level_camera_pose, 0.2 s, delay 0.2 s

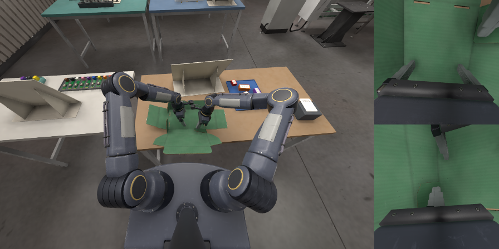R 72 739 404, -30 92 -25, -1 26 97, 0. L -20 759 489, 26 97 0, 1 0 -100, 110. Base. Head 0 60. Camera 776, 0 87 50, 100 0 0
R518685351470592475499526597000 L495690372526597500501500400110 B500500500 E500500

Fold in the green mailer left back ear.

R524679356470593479498521598000 L495691372526597501502500400110
